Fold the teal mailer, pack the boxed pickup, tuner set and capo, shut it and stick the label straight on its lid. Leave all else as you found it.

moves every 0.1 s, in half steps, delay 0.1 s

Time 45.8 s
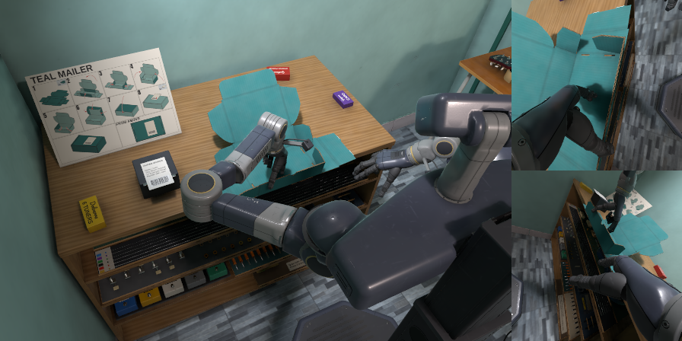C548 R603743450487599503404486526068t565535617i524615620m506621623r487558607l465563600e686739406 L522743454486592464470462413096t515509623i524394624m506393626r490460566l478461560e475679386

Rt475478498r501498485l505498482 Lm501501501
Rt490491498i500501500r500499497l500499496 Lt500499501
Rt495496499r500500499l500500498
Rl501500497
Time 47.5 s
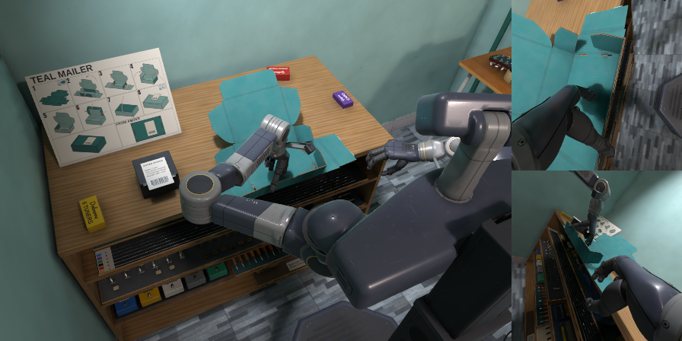C548 R603739460453588511415452521040t515519624i523572626m506575625r490540566l479539560e706715399 L523743451486592464470462413096t515513623i524394624m506393625r490460566l478461560e474679385

R504508525508500529500t500499500i500499500m500499500e500502502 L495512493492512499500
R502526531508500527500t500504499i500497499m500496499r500500499l500500499e478540499 L495512495492512501500
R499548536508502525500t500502500i500499500m500499500r500499500l500501500e458572496 L492512497492510501500
R495568534507502523500t500504499i500498499m500498499r500500499e448580495 L492512499492510501500m503502501
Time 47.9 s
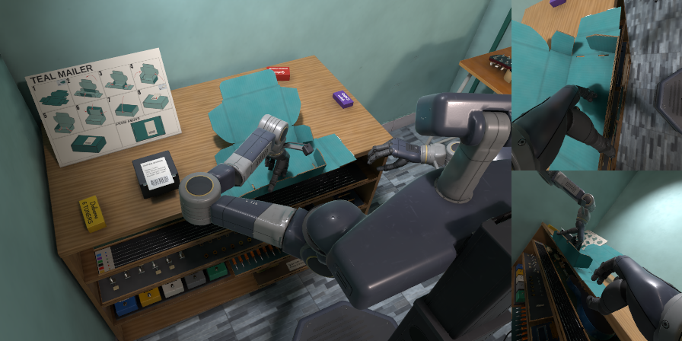C548 R604741468433573516430431518030t515524624i523569625m506569625r490540566l479539559e705716399 L522743451483592465463462415096t516513623i524394624m506396626r490460566l478461560e474680385

R492582527507502519500t500499500i500501500m500501500r500500501l500500501e442576496 L492512499494512501500m502500501
R490588525506504517500e437570499 L490510499494512501500
R493582523504504515500m500501501e441560506 L490510497494510499500t497498500m501497500
R496550514503502508500e463534507 L492512497m500496499
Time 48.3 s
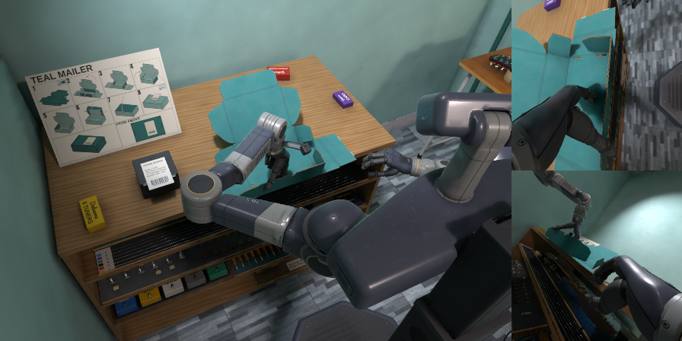C548 R603756475424561521441421516027t515526624i523568625m506568625r490540566l479539560e692733398 L522743453481592466458461418096t517514623i524394624m508399626r490460566l478461560e475680386

R497516504502500502500 L493510495496504501500t496497500m499494499
L495510495496502501500
L495510495t497496501m498493500
Lt498496501m498492500
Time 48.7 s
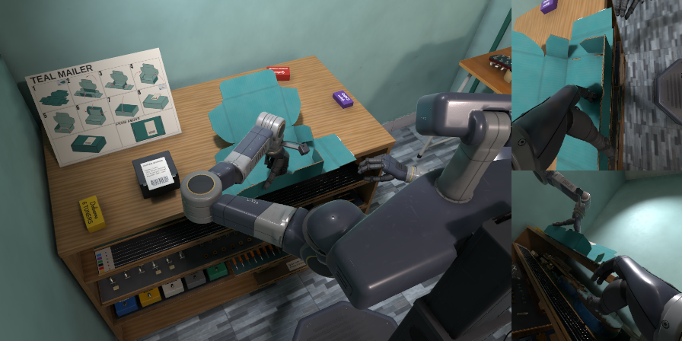C548 R602765477420556523446417515029t515525624i523568625m506569626r490540566l479539560e687738398 L521743453480592466455460420096t514513622i524394624m508398625r490460566l478461560e475680386

Lt499498500m498491500
Lt499501499m498490499
Lt499503498
Lt500503499m498489499
Lm497488499
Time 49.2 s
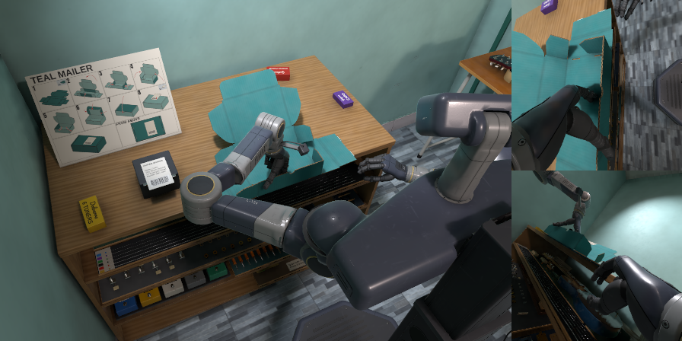C548 R602765477420556522446417515029t515525624i523568625m506569626r490540566l479539560e687738398 L521743452480592466454461420096t513515620i524394624m507398625r490460566l478461560e475680386

hold
Lm497487499
Lm497486498
Lt500499500m497485498
R494500501 Lt501500500
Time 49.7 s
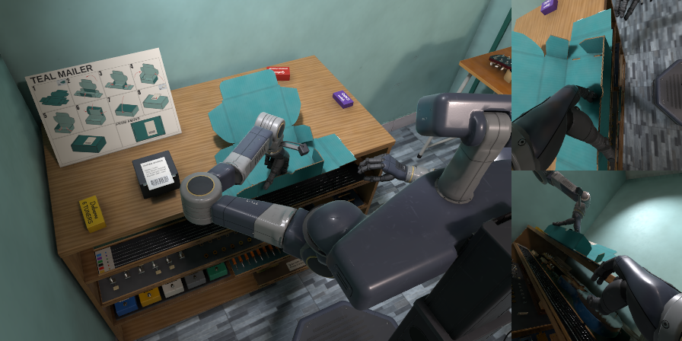C548 R602765477420556523446417515029t515525624i523568625m506569626r490540566l479539560e687738398 L521743452480592466454461420096t514516620i524394624m507397626r490460566l478461560e475680386

R471498506 Lm497484498
R450494513 Lm496483497
R458472514499498496500e503494533 Lt499500500
R478448511497492492500e528472541 Lm496483497
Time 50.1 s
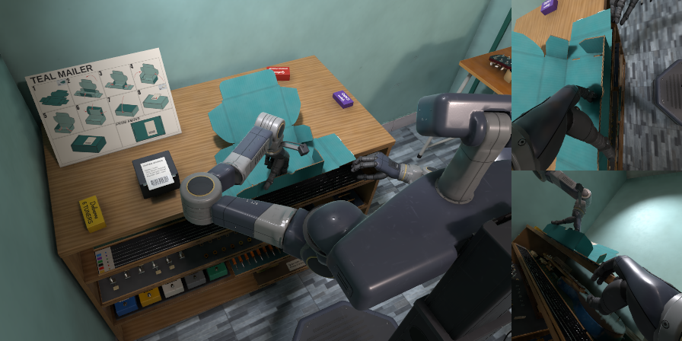C548 R596764478420556522446417515029t515525624i523568625m506569626r490540566l479539560e685739401 L521743452480592466454461420096t515516620i524394624m507397626r490460566l478461560e475680385

R488436512499486490500 Lm497483497
R489432519500478488500e524460570 Lm498483497
R486430524498472486500e513454589
R480430527498468486500e500452599 Lm500485497
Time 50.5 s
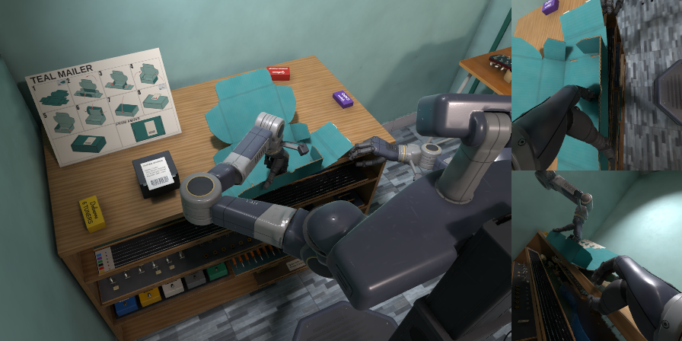C548 R592749482424564511437423508028t515525624i523568625m506568626r490540566l479539560e691732413 L521743453480592467455461420096t515516620i524394624m503393625r490460566l478461560e475680385

R472434526498466486500
R467438521500466488500 Lm501486497
R459440518501464490500e460452595 Lm502486497
R450444513501464490500e444458591 Lm502487497
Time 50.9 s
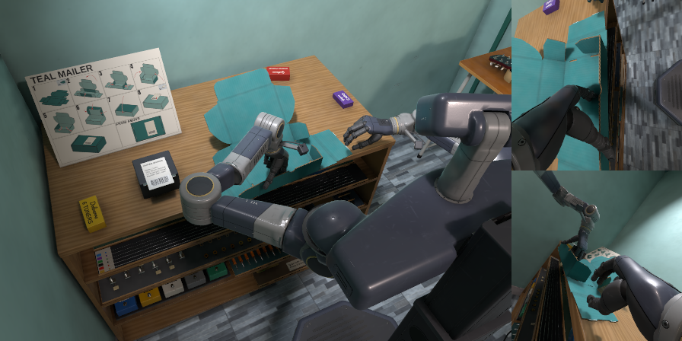C548 R586735486431572491429430490028t515525624i523568625m506569626r490540566l479539560e689719436 L521743453480592467455462419096t515516620i524394624m504392625r490460566l478461560e475680385

R435448505502468488500e437450586 Lm502487497
R424450495504470486500e434444577 Lm502487497
R421462485506478487500e438450562 Lt498499500m502488497
R422476479506488487500e449460543
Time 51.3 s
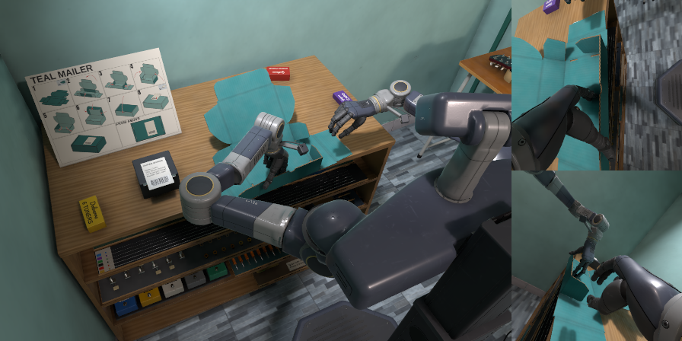C548 R573725487441577477428437473028t515525624i523568625m506569626r490540566l479539560e675708455 L520743453480592467455462419096t515516620i524394624m505392625r490460566l478461560e474680385

R431492476506496487500e459470530 Lm503488498
R441506475506500487500e469476522 Lm503489498
R453520479506502487500e473482516
R464530483508500487500
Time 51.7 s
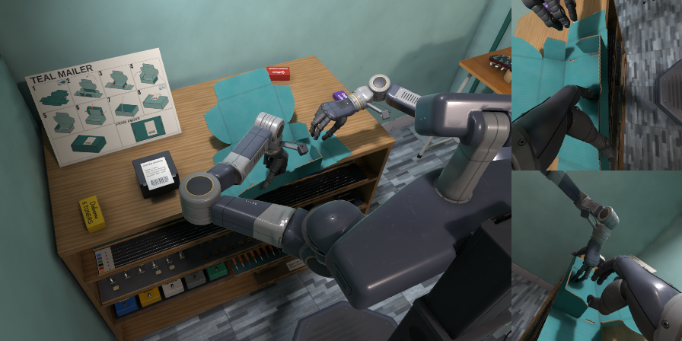C548 R557724481452585478422447465028t515525624i523568625m506569626r490540566l479539560e666700463 L520743453480592467456461419096t515516620i524394624m506392625r490460566l478461560e475680385

R479538489508500485500 Lm503490499
R491536495509500483500
R496520497506500489500 Lm503491499
R500506500
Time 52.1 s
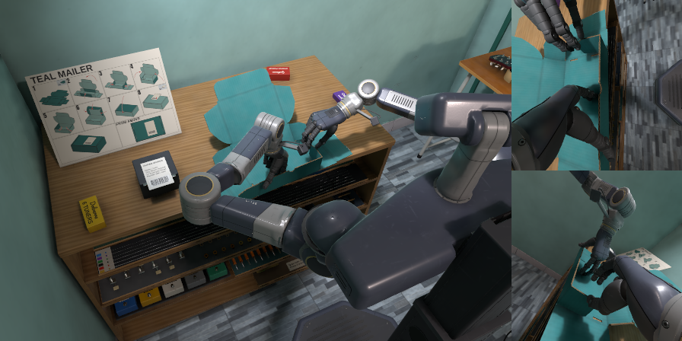C548 R553731479463591483417459462028t515525624i523568625m506569626r490540566l479539560e661698465 L520743453480592467456461419096t514516620i524394624m506392625r490460566l478461560e475680385

hold
R500500500 Lm503491499
R504498503 Lm503492499
R520488515500504498500
R538480530499510492500e522470499
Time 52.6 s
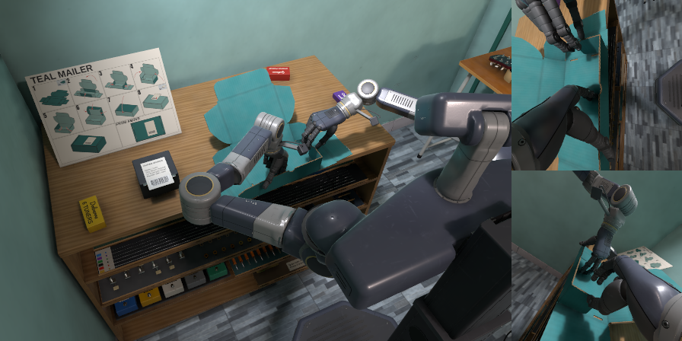C548 R554731480463592484416460463029t515525624i523568625m506569626r490540566l479539560e661697466 L520743453480592467456462419096t514516620i524394624m506392625r490460566l478461560e475680385

R534486541497522479500 Lm502492499
R520496545496536469500 Lm502493499
R511504548497542463500
R509506550498544461500e478420509
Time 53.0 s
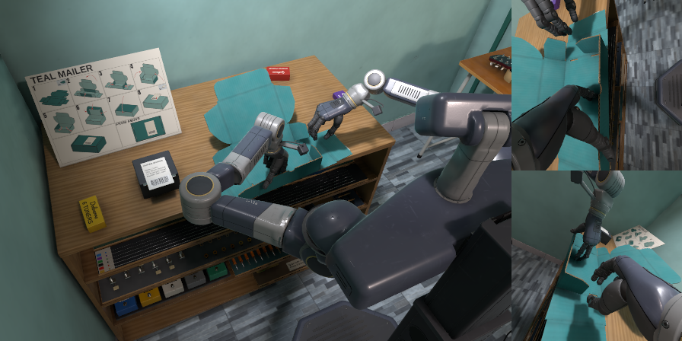C548 R560729488474596488407472478029t515525624i523568625m506569626r490540566l479539560e664687466 L520743453480592467456461419096t514516620i524394624m506392625r490460566l478461560e474680385

R509506552497544463500e462420511
R511506552497544463500e454430508 Lt500499500
R511508552495544463500e443438506 Lm503494500
R509508552495544463500
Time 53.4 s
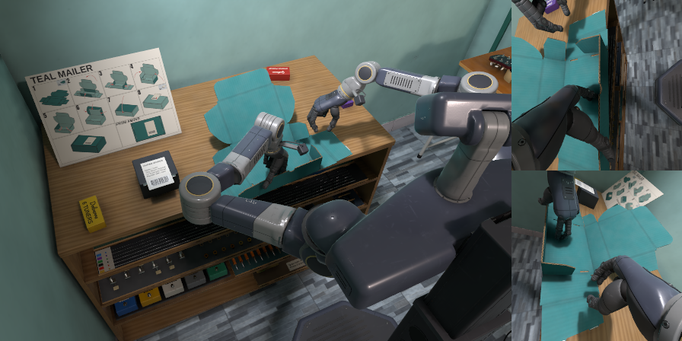C548 R564731501503599489401504516029t515525624i523568625m506569626r490540566l479539560e657671468 L520743453480592467456461419096t514516620i524394624m506392625r490460566l478461560e475680385

R509508552498542461500
R509512552499540464500 L501510494t499499501m503494500
R505526547498534469500 L501502492
R502544541499526478500 L502492488494498501500m502495500
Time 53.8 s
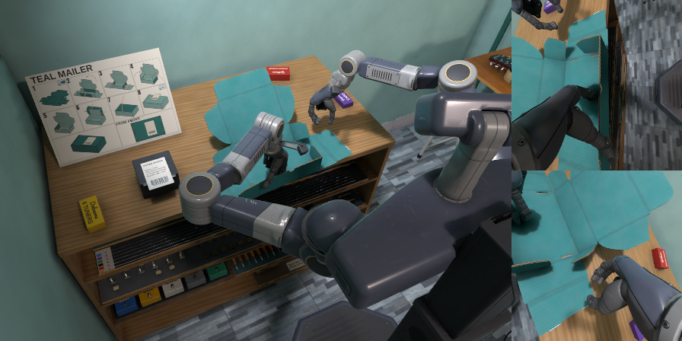C548 R566734513525595482416531545029t515525624i523568625m506569626r490540566l479539560e641663469 L520743453480592467456461419096t515516620i524394624m506392625r490460566l478461560e475680385

R501554524500514488500 L505492477494486501500
R501552508e473528502 L507496465496472499500t500498502m501501500e490484484
R503540496 L506498458498464500500t501497503m499505500
R503526492502500500500 L504498458500466500500m498506500
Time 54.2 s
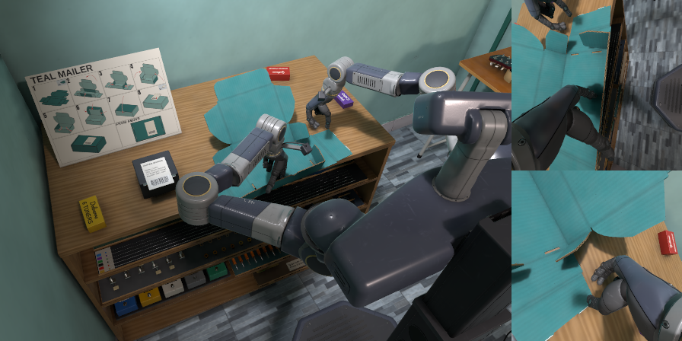C548 R566745518531593478423538552029t515525624i523568625m506569626r490540566l479539560e631669469 L521742447486591462468459414096t514514622i524394624m508389625r490460566l478461560e473678383

R503514494 L502500474498478500500
R502506498
hold
L502500500
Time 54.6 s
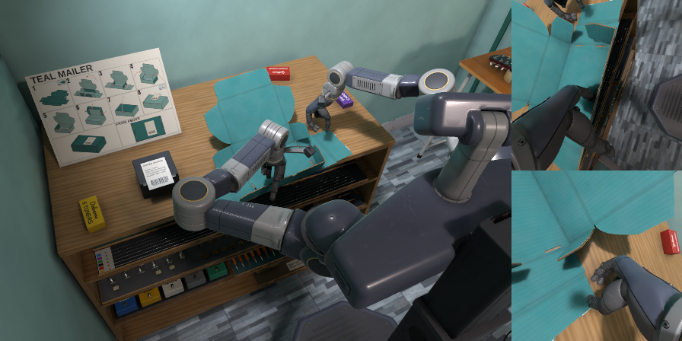C548 R566747517531593479423537552027t515525624i523567625m506568625r490540566l479539560e631670470 L521742443491591460480459411096t515513623i524394624m506394625r490460566l478461560e472677379

Ri501502501
Ri501503501
R507504491
R510504483i501504501m501502500
R515504478498502498500 L501498496502502500500
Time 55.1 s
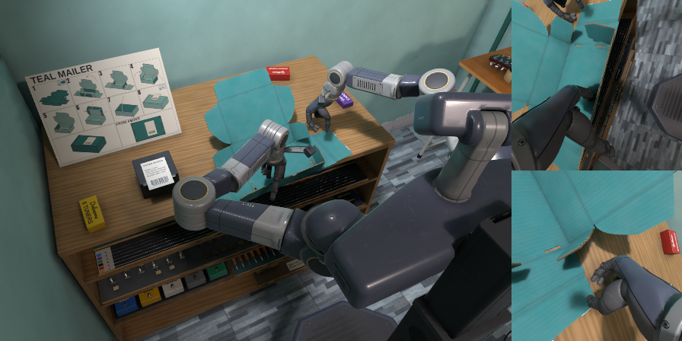C548 R566747517531593479423537552027t515525624i524567625m506568625r490540566l479539560e632670470 L522742443491591460480459411096t515513623i524394624m506394625r490460566l478461560e472677379

R516504474498504498500 L501498490502504500500
R518504472498506500500i500504501 L500500488500506500500
R518506474500506500500m499499500 L500500488500508500500
R518506474500506498500 L500500488500508502500
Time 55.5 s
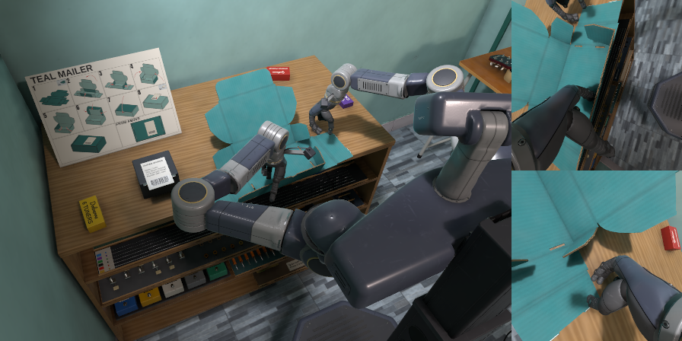C548 R569747512530593478425537555029t515525624i524568625m507569625r490540566l479539560e637667469 L521742442490591461477459412096t515513623i524394624m506394625r490460566l478461560e472677377

R518506472498506498500 L500500488500506502500
R518506474498506500500 L500500488500506500500
R518506472498506500500i501502501e510486497 L500498488500506500500
R513506478496504497500 L501498492500504500500
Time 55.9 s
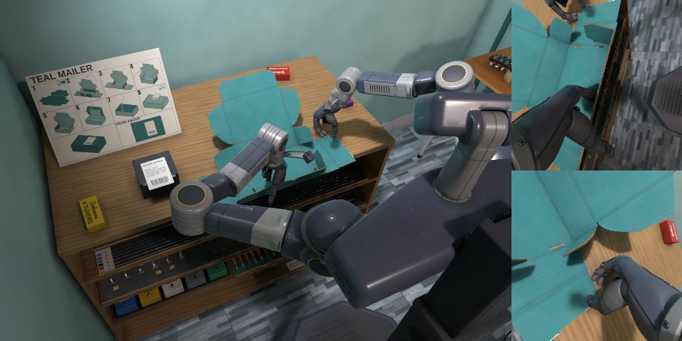C548 R572747508528593478427536559029t515525624i523569625m506568625r490540566l479539560e641663469 L521742439487591461473459413096t515513623i523394624m506394625r490460566l478461560e471677376

R508506487 L501500496
hold
hold
hold
hold
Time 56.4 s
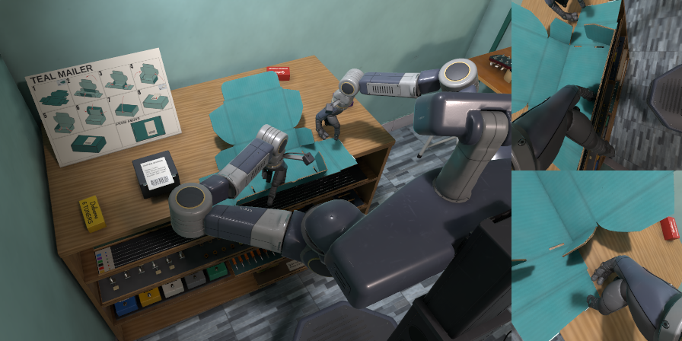C548 R573747506528593476429537560029t515525624i524569626m506568625r490540566l479539560e642661468 L521742438487591461471459413096t515513623i523394624m506394625r490460566l478461560e471677375

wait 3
L510498516500486500500
Ri501502500 L517498533500472500500
L519498539500466500500e516490543
L519498539500466500500
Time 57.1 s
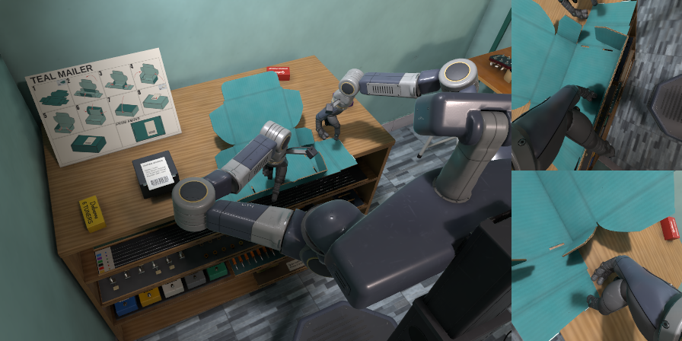C548 R573747506528593476429537560029t515525624i524569625m506568625r490540566l479539560e642661468 L523742443492591460483459410096t515513623i524394624m506394625r490460566l478461560e472677379

L519498537500466500500
L517500535500468500500
Ri500502501 L513506524500476500500
L508512513500486500500
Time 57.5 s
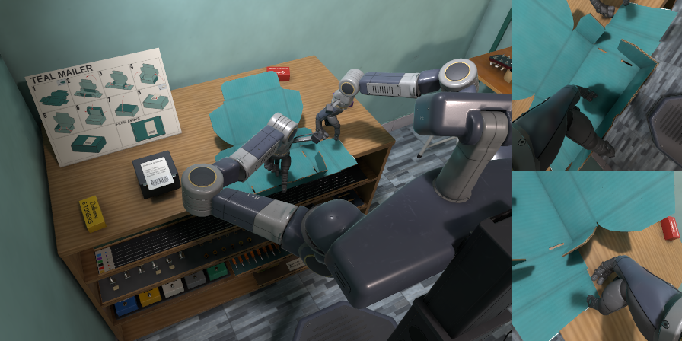C548 R573747506528593476429537560029t515525624i524568625m506568625r490540566l479539560e642661468 L527742451503591459506459409096t515513623i524394624m506394625r490460566l478461560e476676387

L501512506502502500500
L494512501500518500500m500497500
L490510499498530500500m500494500e498506498
L488508498498534500500m500492500e499504496
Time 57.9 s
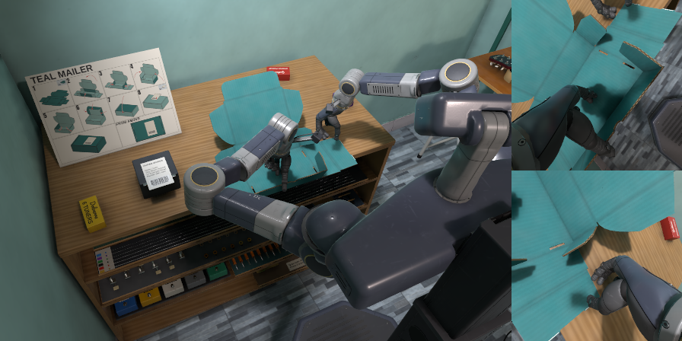C548 R573747506528593476429537560029t515525624i524569626m506568625r490540566l479539560e642661468 L527743453500592460502460408096t516513622i523394624m506400625r490460566l478461560e477677389

L486508500498536500500m500490499e497508495
L484508500496536499500t499498501m501488499
Ri500501500 L486508500498536500500m501487499
L486510498498534500500
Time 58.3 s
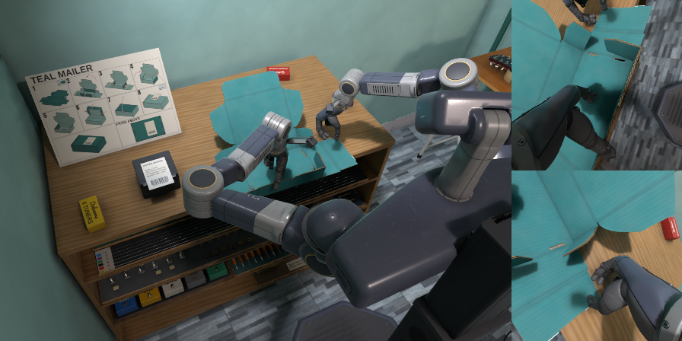C548 R573747506528593476429537560029t515525624i524568625m506568625r490540566l479539560e642661468 L523743453490592461478460411096t516514622i524394624m506399625r490460566l478461560e476678388

L490510499496522499500t498497501m500486498
Ri501501501 Lt497496501m500485498
L498510498
L498510498498502502500m500484497
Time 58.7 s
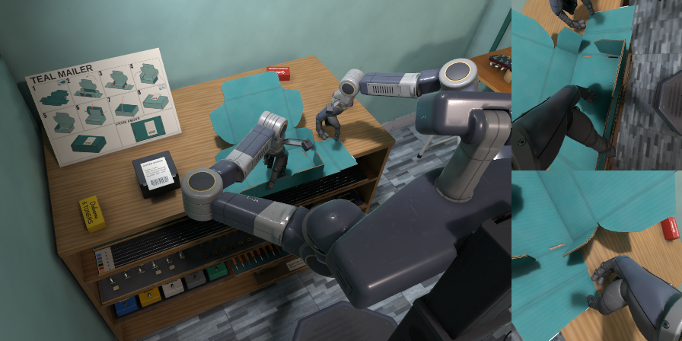C548 R573747506528593476429537560029t515525624i524568625m506568625r490540566l479539560e642661468 L522743454485592463467460414096t516512623i524394624m506399626r490460566l478461560e475679387

Lt497498500m500483497
Lm500482497
Lm500481496
Lm500480496
Lt498500500m500480496
Lt499500499m500479495
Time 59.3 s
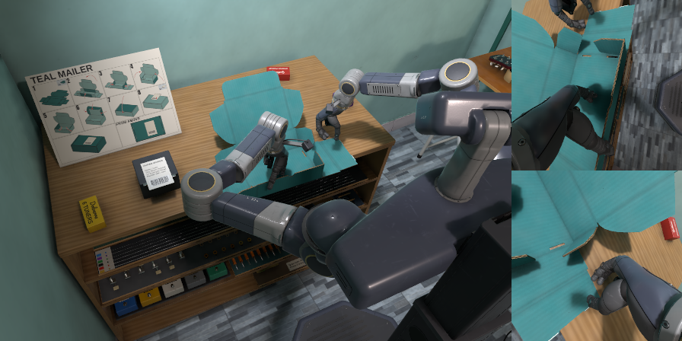C548 R573747506528593476429537560028t515525624i524568626m506568625r490540566l479539560e642661468 L522743453485592463467460414096t514511623i524394624m507398626r490460566l478461560e475679387

Ri500501500 Lt499500499m499478495
Lt500499499m499478495
Re508522503 Lt499497501m499478495
Ri501501500e519544507 Lt499496501m499478495
Re523554507 Lt500497501m499477494
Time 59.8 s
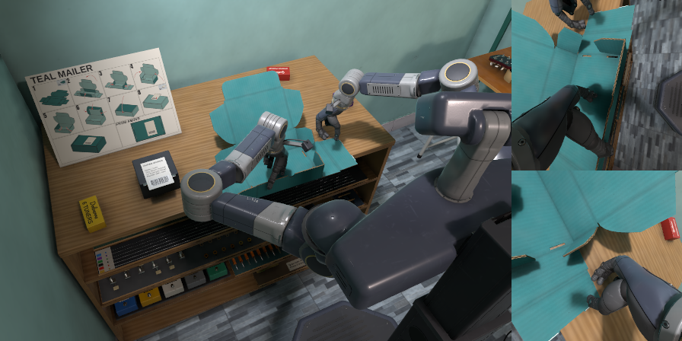C548 R573747506528593476429537560028t515525624i523568625m506568625r490540566l479539560e643663469 L522743453485592464467461414096t514510622i524394624m506396625r490460566l478461560e475679387

Re521562507
R503506496e518562505 Lt501499501
Re512566504 Lm500480495e503498507
Re508570501 Lt501499500e503498510
